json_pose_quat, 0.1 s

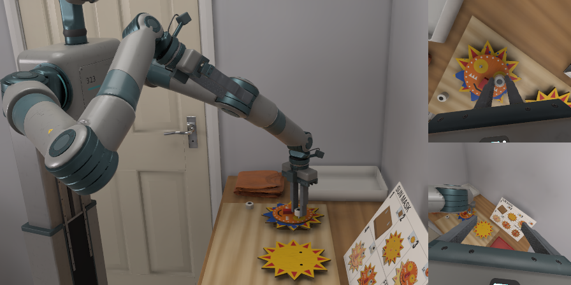R 551 -60 589, 57 53 -63, 74 -67 12, 128. L 606 378 68, 0 0 -100, 84 -54 0, 31. Base. Camera 968 -1095 861, -39 86 -33, 92 40 -5
{"right": {"position": [0.551, -0.060, 0.589], "rotation": [0.127, -0.814, -0.388, -0.414], "gripper": 0.128}, "left": {"position": [0.606, 0.378, 0.068], "rotation": [0.000, -0.876, -0.482, 0.001], "gripper": 0.031}, "base": [0.000, 0.000, 0.000]}

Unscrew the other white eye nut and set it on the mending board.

{"right": {"position": [0.552, -0.060, 0.589], "rotation": [0.126, -0.813, -0.389, -0.414]}, "left": {"position": [0.575, 0.379, 0.081], "rotation": [0.001, -0.885, -0.466, 0.001], "gripper": 0.024}}
